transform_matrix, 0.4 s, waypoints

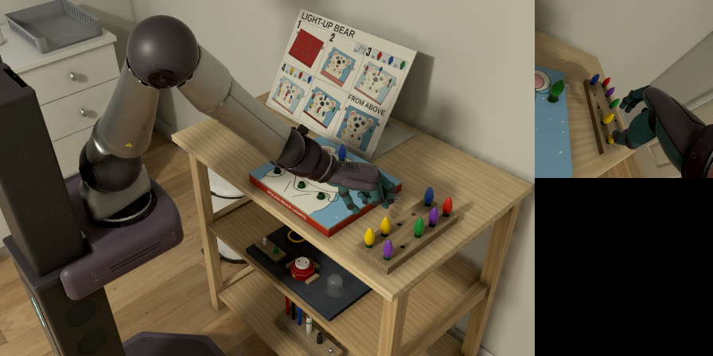R 467 -296 114, 24 -21 -95, 75 -58 31, 45, tips 15 17 124, 23 77 125, 6 76 125, -10 40 65, -21 40 59. Base. Camera -244 -885 876, 48 64 -60, 77 -63 -5
matrix: 0.616 0.752 0.235 0.467 0.788 -0.579 -0.210 -0.296 -0.022 0.315 -0.949 0.114; gripper: 0.045; thumb: 0.015 0.017 0.124; index: 0.023 0.077 0.125; middle: 0.006 0.076 0.125; ring: -0.010 0.040 0.065; little: -0.021 0.040 0.059
base: 0.000 0.000 0.000

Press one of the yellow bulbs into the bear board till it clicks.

matrix: 0.637 0.736 0.230 0.448 0.770 -0.596 -0.227 -0.316 -0.030 0.322 -0.946 0.106; middle: 0.006 0.077 0.125
